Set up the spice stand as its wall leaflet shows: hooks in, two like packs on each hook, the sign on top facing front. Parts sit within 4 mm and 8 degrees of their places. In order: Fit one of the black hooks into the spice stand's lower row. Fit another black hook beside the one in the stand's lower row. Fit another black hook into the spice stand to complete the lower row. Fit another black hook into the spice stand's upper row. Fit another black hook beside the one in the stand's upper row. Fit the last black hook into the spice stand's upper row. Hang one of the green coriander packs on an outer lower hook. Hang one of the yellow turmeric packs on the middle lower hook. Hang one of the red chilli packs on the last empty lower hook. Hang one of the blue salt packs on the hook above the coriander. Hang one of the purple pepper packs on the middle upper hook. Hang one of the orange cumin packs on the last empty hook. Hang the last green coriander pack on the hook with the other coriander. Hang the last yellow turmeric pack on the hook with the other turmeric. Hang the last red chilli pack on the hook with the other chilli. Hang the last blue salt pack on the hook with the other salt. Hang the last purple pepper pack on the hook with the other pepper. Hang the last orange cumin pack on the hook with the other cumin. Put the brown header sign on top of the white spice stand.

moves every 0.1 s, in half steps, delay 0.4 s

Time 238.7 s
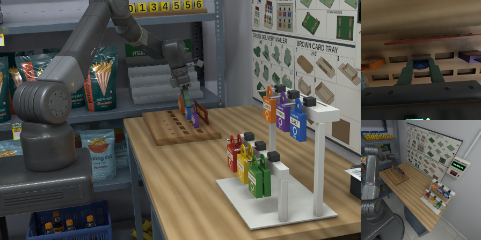C515 R506604688517598503520500402031e445498625

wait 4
R497480499
R499460498
R499448494
R498446486
R501434469
R504424447
R508428426
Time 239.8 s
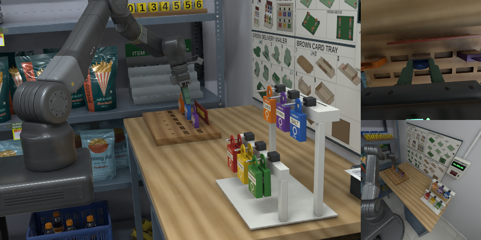C515 R506600688517598503520500402030e445496624

R508438413
R508448404
R510458398
R511464396
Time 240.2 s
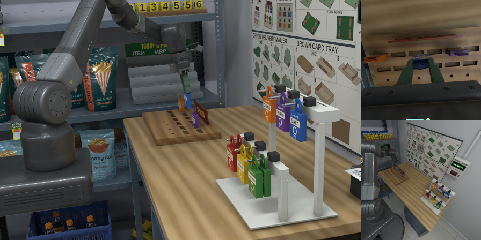C515 R507587681517598504520500402030e442488616

R511468396
R511472396
R511476394500502500500
R511478394
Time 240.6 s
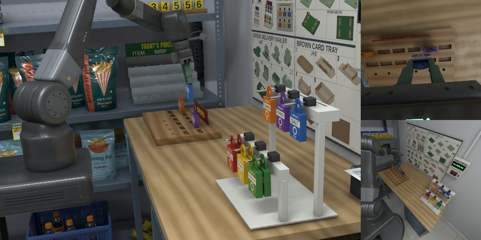C515 R509575661517598504520500402030e440476601

R512480393
R514484392
R514486392
R512486393
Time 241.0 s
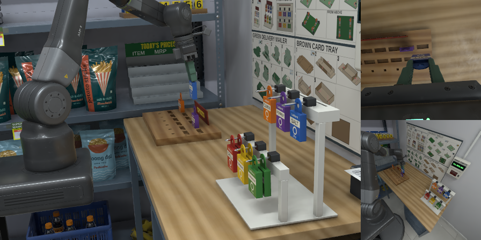C515 R512570638517598504520500402030e437467587

R512486393
R515488394
R517490393
R515490394
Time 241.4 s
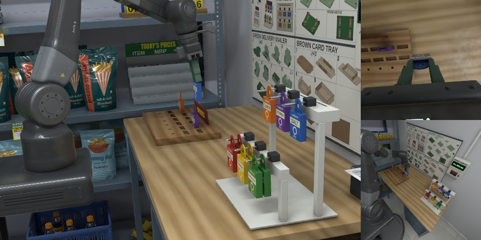C515 R515566615517598504520501402030e434463574

R515492394
R517492393
R517494393
R517494393
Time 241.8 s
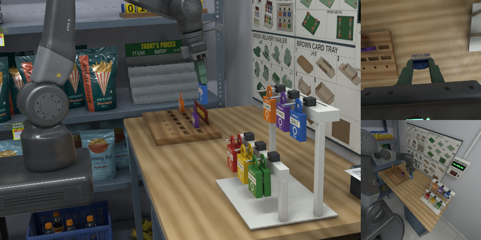C515 R519564592517598504520501402030e432460565

R519496394
R520496396
R520496396
R521496393
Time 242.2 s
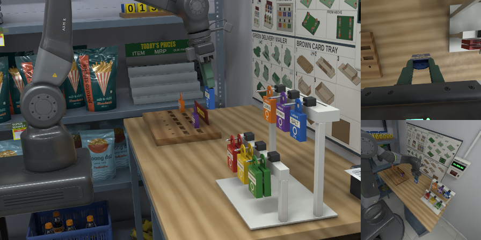C515 R522562568517598504520501402030e432459558

R522498395
R525500396
R525498396
R526498398
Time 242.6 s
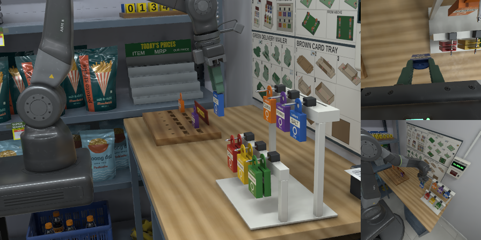C515 R527562545517598504520501402030e436460552

R528500399
R533500399
R536500402
R543502407
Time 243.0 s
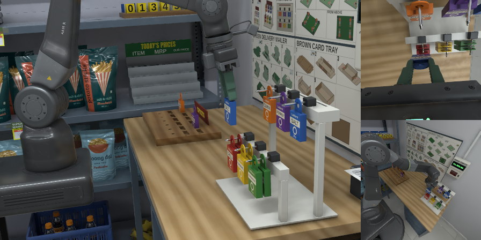C515 R533561522517598504520501402030e443462545

R550502417
R549500444
R540500473499502498500
R521498493
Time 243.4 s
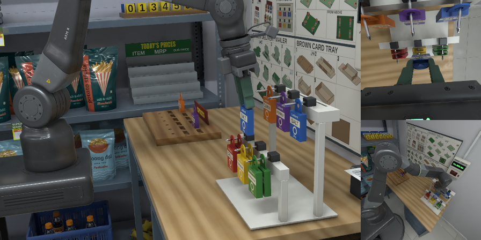C515 R540562500517598504520501402030e453468535

hold
hold
hold
hold
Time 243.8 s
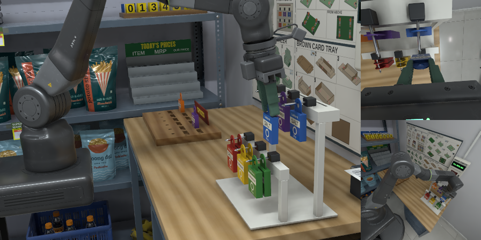C515 R551562486517598504519500402030e464475528

hold
R497498503
R498498505
hold
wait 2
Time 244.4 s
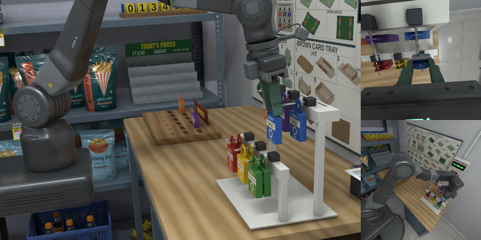C515 R552562486517598504519500402030e464476528

R509496505
R521496508
R531498510499500503500
R535496508
R528500507
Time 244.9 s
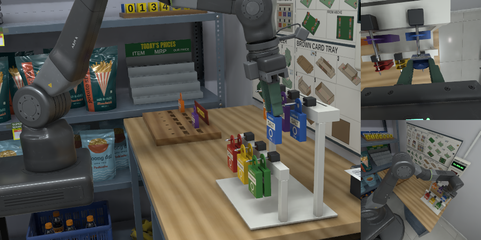C515 R552562487517598504519500402030e464476528

R516504506
R506502504
R501498502499500498500
hold
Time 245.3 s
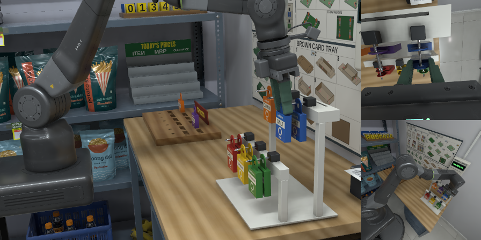C515 R558562488516599503519500402030e470480528

hold
R496498502500500500517
hold
hold
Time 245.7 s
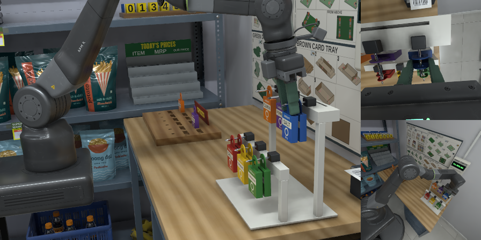C515 R561563489517599503519500402030e472481528

hold
hold
hold
hold
hold
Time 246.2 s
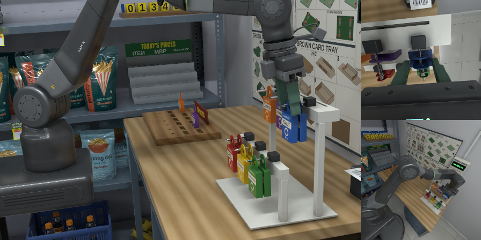C515 R561563489517599503519500402047e471481528

R496478502
R495458503
R491452504
R490458511
R484462536
R477464564
R470472587
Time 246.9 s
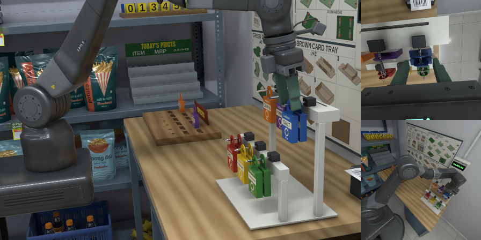C515 R561559489517599503519500402047e470480529

R465484602
R466494608
R466500608
R468504607
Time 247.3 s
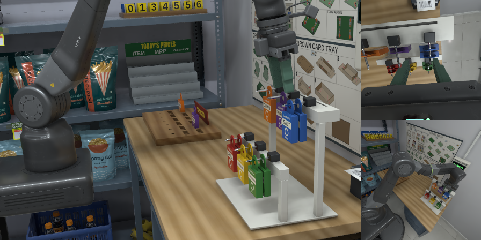C515 R558550496517599503519500402047e465475533

R468506607
R465510606
R467512605
R467514605
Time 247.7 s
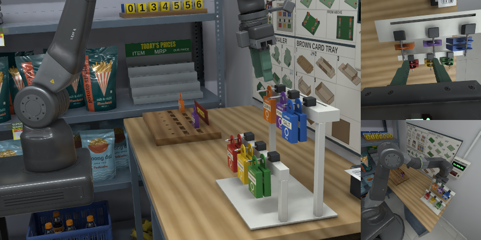C515 R551549519517599503519500402047e455468543

R467516605
R469518605
R469518605
R469520605502498499500
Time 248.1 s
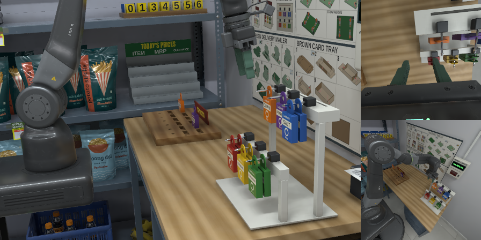C515 R544551542517599503519499402047e447464552

R469520605
R468522603
R468524603
R470526602
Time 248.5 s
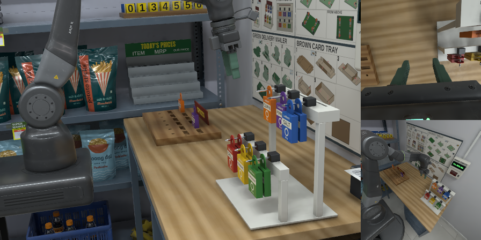C515 R537555565517599503519499402047e442462559

R470526602
R470528602
R470530602
R471532599
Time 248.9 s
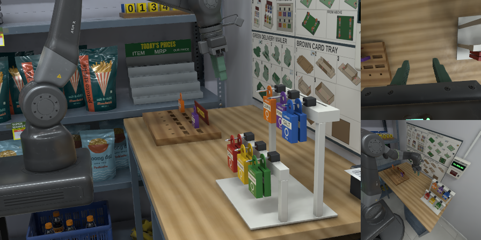C515 R531561588517598503519500402047e440463566

R471534599
R471536599
R470538597
R471542595
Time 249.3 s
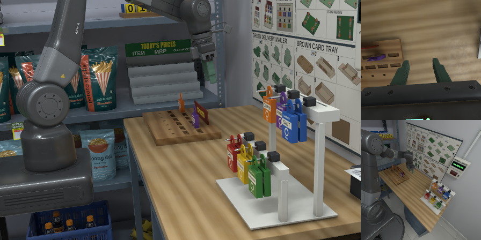C515 R525567611517598503519500402047e441465576

R472546592
R474556587
R478560576502498499500
R485554553
